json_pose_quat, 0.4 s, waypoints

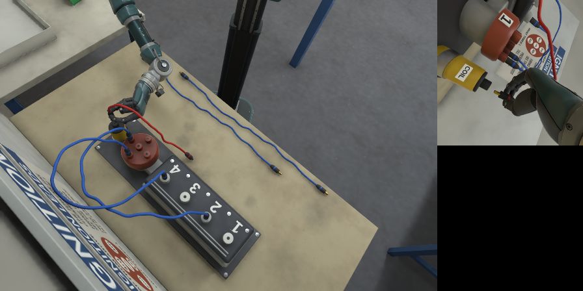R 559 -345 181, 58 -81 -9, 81 58 0, 11, tips 15 32 124, 23 57 125, 7 59 125, -10 43 56, -22 42 51. Base. Camera 932 0 930, -43 1 -90, -22 97 12
{"arm": {"position": [0.559, -0.345, 0.181], "rotation": [0.600, 0.337, 0.657, -0.307], "gripper": 0.011, "thumb": [0.015, 0.032, 0.124], "index": [0.023, 0.057, 0.125], "middle": [0.007, 0.059, 0.125], "ring": [-0.010, 0.043, 0.056], "little": [-0.022, 0.042, 0.051]}, "base": [0.000, 0.000, 0.000]}

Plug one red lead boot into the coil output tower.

{"arm": {"position": [0.562, -0.344, 0.172], "rotation": [0.603, 0.365, 0.653, -0.276], "gripper": 0.000, "thumb": [0.020, 0.060, 0.113], "index": [0.021, 0.043, 0.119], "middle": [0.005, 0.046, 0.119], "ring": [-0.010, 0.044, 0.055], "little": [-0.022, 0.042, 0.050]}}
